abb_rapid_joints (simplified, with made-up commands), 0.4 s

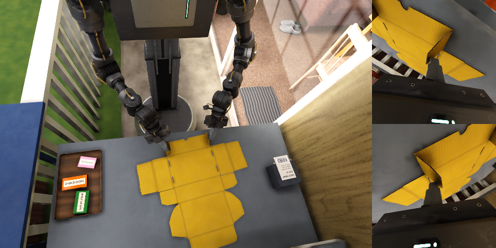R joints 1 5 -30 98 -11 -57 41, 476 -36 72, 53 35 -77, -12 93 34, 0. L joints -6 26 -28 110 -12 -52 65, 446 201 72, 60 -20 -77, -12 93 -34, 0. Torso joints 920. Base. Camera 758 -51 1023, -38 13 -91, 14 99 8
T_ROB_R: MoveAbsJ [1.3,4.8,-30.1,98.3,-10.5,-56.9,41.4], v10, fine, tool0;
T_ROB_R: g_MoveTo 0.0;
T_ROB_L: MoveAbsJ [-5.7,26.4,-27.9,109.9,-11.7,-52.5,64.7], v10, fine, tool0;
T_ROB_L: g_MoveTo 0.0;
Set_torso [920.2];
Set_base [0.0,0.0,0.0];

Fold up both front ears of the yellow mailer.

T_ROB_R: MoveAbsJ [2.7,2.8,-36.8,90.4,-1.3,-51.4,38.1], v150, fine, tool0;
T_ROB_L: MoveAbsJ [-4.2,21.7,-33.1,103.2,-2.1,-49.8,56.9], v150, fine, tool0;
